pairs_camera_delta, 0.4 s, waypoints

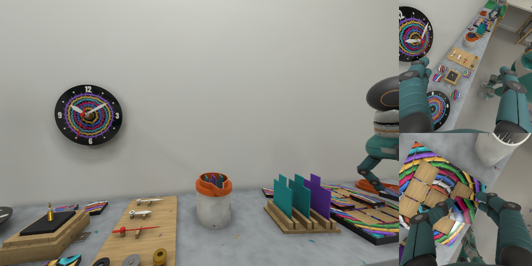R 486 134 323, 35 92 19, 66 -9 -75, 42, tips 0 -30 145, 12 26 146, -12 31 147. L -359 -119 167, 72 56 41, 52 -3 -86, 126, tips 0 75 145, 12 -74 147, -12 -74 147. Base. Camera 240, 0 -100 -5

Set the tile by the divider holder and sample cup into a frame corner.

R: position x=+30 y=+27 z=+3 rotation rx=-0.3 ry=+12.0 rz=+0.4 grip=-15 thumb thumb_x=+0 thumb_y=+4 thumb_z=-1 index index_x=+0 index_y=+0 index_z=+0 middle middle_x=+0 middle_y=-5 middle_z=-1 | L: position x=+0 y=+0 z=+0 | base forward=+0 left=+0 turn_left=+0.0
